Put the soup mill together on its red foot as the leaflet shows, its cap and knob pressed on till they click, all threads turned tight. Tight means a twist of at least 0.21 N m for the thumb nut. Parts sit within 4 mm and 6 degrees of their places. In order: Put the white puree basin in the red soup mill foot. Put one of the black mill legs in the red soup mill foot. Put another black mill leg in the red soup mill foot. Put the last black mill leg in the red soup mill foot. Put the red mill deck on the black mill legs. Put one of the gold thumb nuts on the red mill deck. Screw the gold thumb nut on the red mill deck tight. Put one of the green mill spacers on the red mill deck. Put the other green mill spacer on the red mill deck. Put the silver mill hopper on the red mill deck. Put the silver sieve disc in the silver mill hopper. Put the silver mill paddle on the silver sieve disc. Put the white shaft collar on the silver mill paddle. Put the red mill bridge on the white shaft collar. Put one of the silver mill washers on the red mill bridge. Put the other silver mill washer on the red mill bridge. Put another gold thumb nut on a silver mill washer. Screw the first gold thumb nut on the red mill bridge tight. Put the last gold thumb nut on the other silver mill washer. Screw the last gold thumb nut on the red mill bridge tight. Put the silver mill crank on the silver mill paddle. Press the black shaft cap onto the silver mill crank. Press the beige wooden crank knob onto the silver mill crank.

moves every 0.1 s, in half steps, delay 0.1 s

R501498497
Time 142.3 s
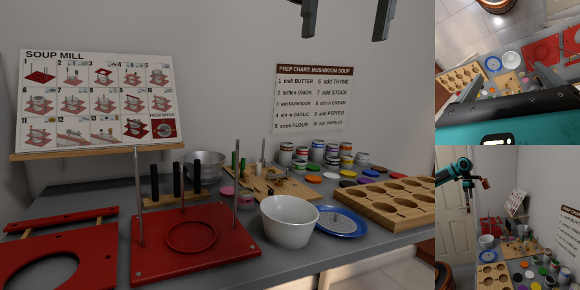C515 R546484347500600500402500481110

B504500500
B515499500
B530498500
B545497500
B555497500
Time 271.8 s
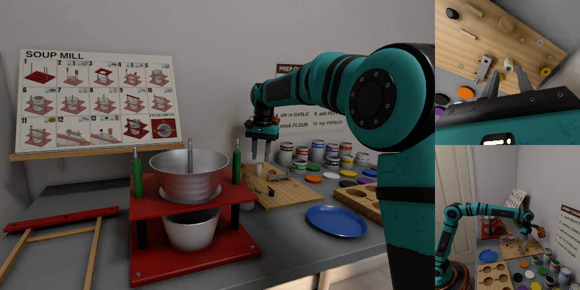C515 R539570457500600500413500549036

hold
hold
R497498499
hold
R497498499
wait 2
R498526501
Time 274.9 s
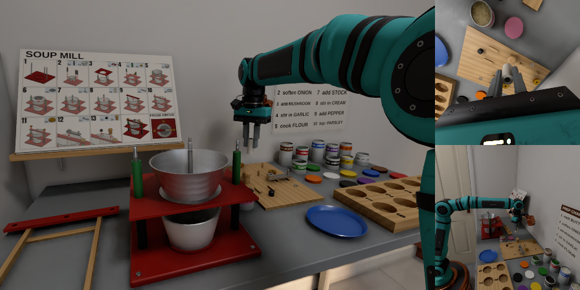C515 R523549432500600500413500549021

R438440387
R438442387
R438440387
R436440388
R436440390
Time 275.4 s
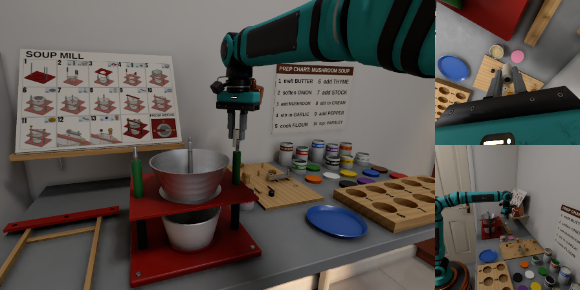C515 R510537408500600500413500549021

R436440390
R438440387
R438440387
R438442387498500501500
R439442391
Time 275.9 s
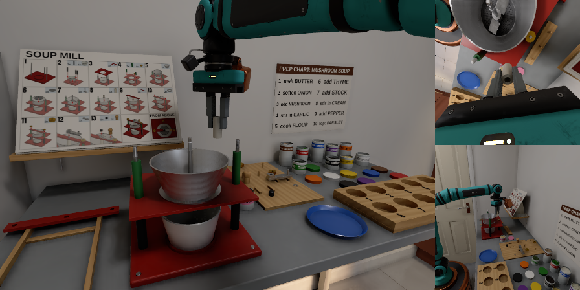C515 R496524385500600500413500549021

R441446397
R452460414
R463480436
R480494464
hold
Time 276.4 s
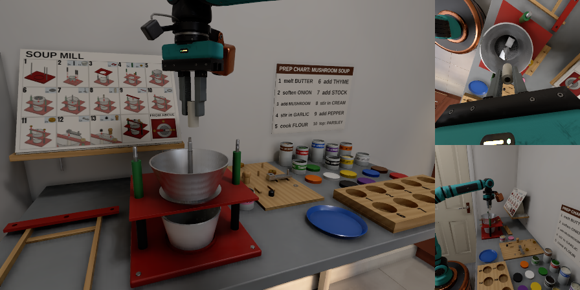C515 R485516366500600500413500550021

hold
R501496497
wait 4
R504498499
hold
hold
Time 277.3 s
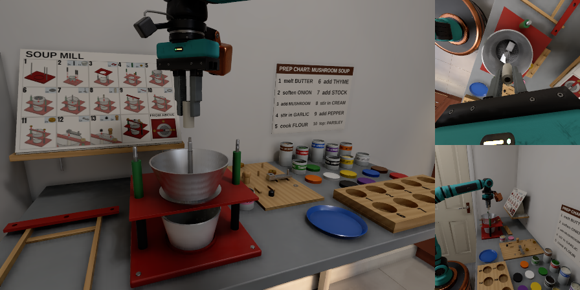C515 R485516365500600500413500549021

hold
R503512497
R503528497
R503536497
R503532497
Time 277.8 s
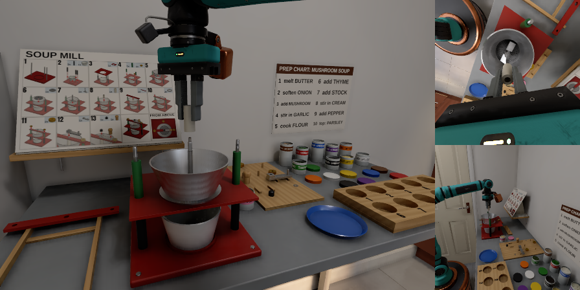C515 R485520365500600499413500549021

R503524497
R501518497
R501514497
R501510497
hold
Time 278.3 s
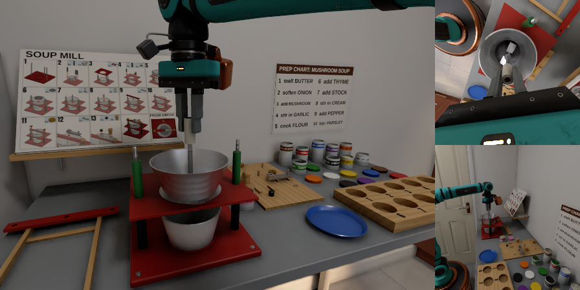C515 R485525365500600499413500549021

R502502499
hold
hold
hold
R501508497
R501518497
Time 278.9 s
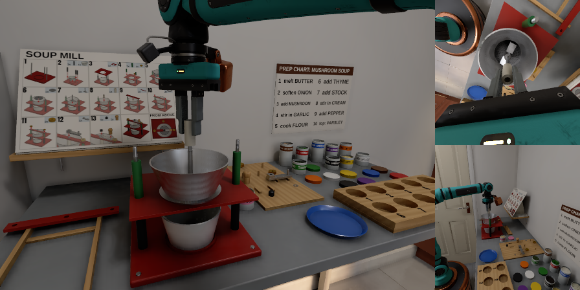C515 R485525365500600500413500549021

R501522497
R501518497
hold
hold
hold
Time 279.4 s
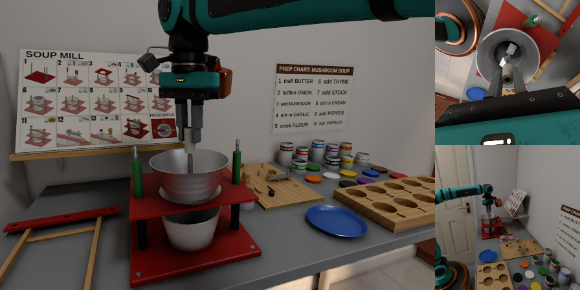C515 R485529365500600499413500549021

hold
R502524499
R502548499
R502568499
R501568497
R501554497
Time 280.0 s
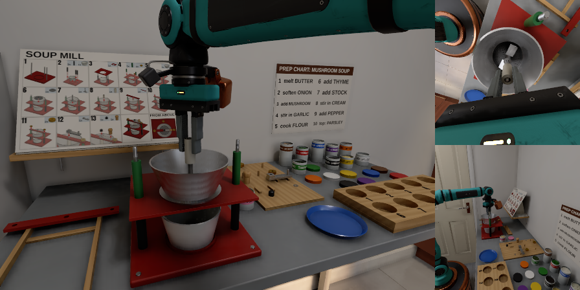C515 R485538365500600499413500549021

R501536497
R502518499
hold
hold
hold
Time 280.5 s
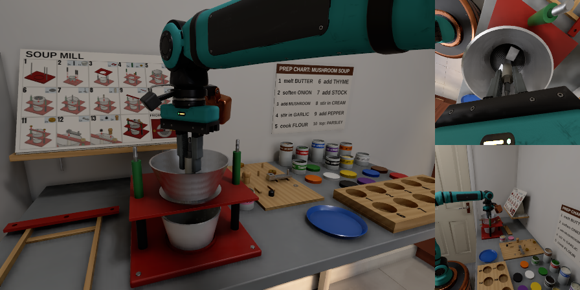C515 R485544365500600500413500549021

R501500497500500500511
hold
hold
hold
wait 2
R502468499
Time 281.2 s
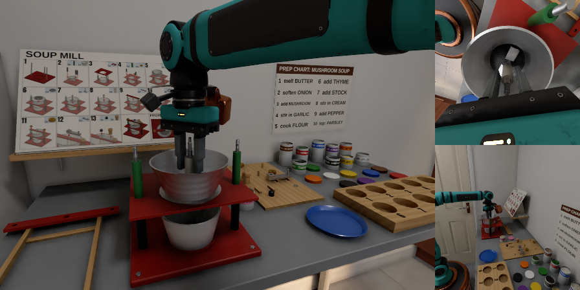C515 R485544365500600499413500549032

R502436499
R502398499
R497382499
R475390501500506500500
R448416508500514500500
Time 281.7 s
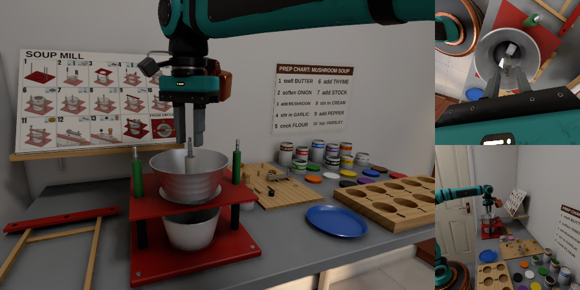C515 R485528365500600500413500550032

R419470515500520500500
R399520519500524500508
R389554520500526500500
R387564521500528500500
R389566522500528500500
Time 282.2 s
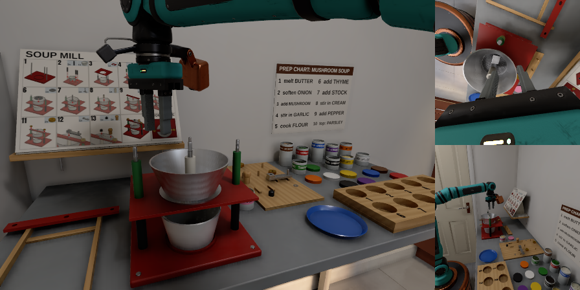C515 R466527369500600500422500563040

R389566522500528500500
R389568522501528502500
R391566519501528502500
R391566519501526502500
R391564519501526502500
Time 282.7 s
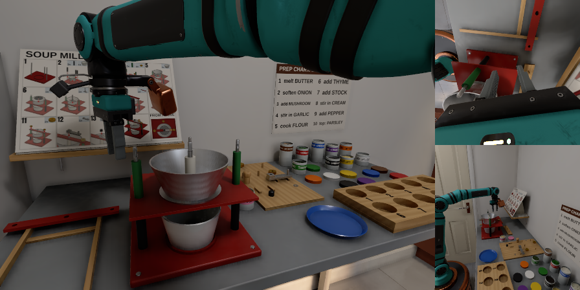C515 R439543374501600500439500579040

R389566522501526502500
R391566521501528502500
R391568521501528502500
R395570520501526502500
R409578516501522502500
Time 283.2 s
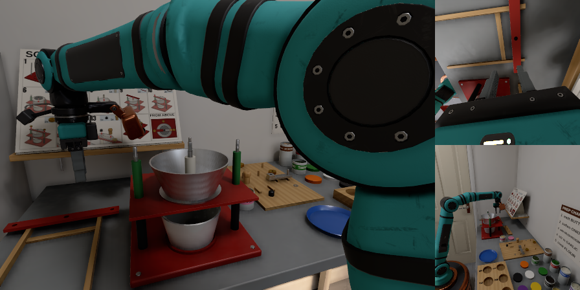C515 R415558379500600500456500590040

R430586511500516500500
R458582507500510500500
R480568504500506500500
R494540500
hold
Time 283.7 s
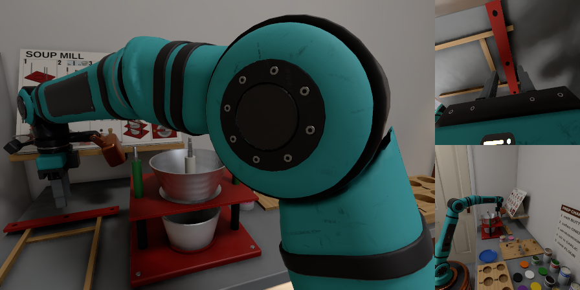C515 R405574380501600500464500593040

hold
hold
R504498499
R504502499
R504526499
R501550497499500503500
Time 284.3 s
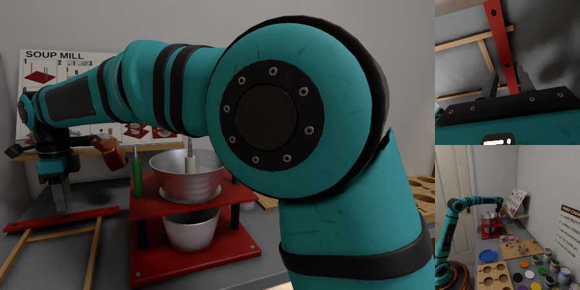C515 R405575380501600500464500593040

R501558497
R501546497
R502524499
hold
hold
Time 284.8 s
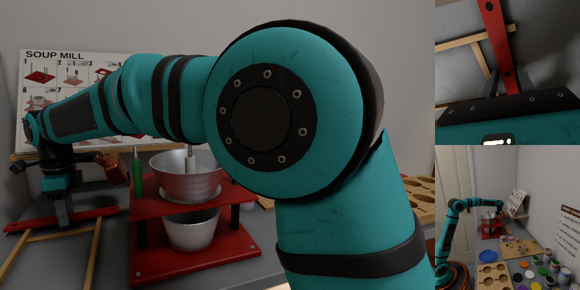C515 R405585380500600500464500593040

R501496497500500500460
hold
hold
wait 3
R502466499
R502434499
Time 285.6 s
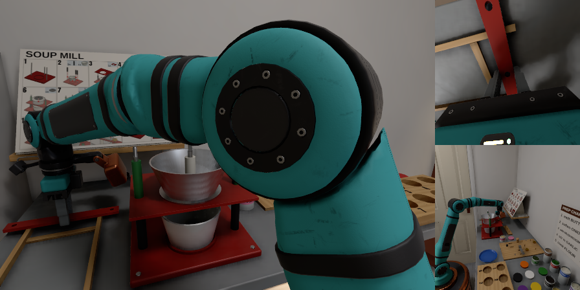C515 R405585380500600500464500593028

R504396499
R504376499
R504366499
R506364498
R517366495
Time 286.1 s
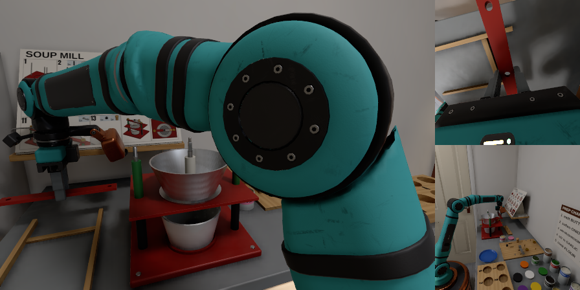C515 R405563380500600500464500593028

R537372491
R565386486
R588404481
R609426479500502500500
R620444475
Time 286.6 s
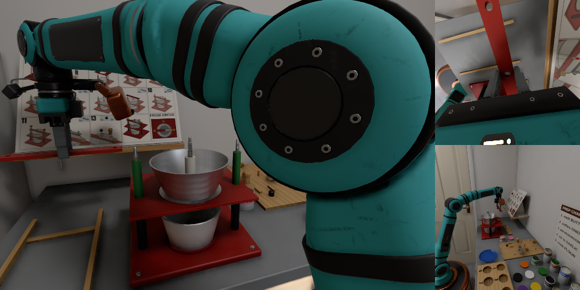C515 R414540379499600500464500593028

R626456473500502500500
R630460472
R630462472500502500500
R630462474
R628462473
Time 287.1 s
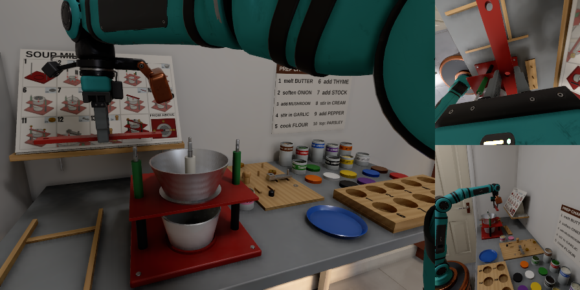C515 R443530373499600499465500594028

R630462474
R630462472500502500500
R630464472
R626466473
R616474476501502497500
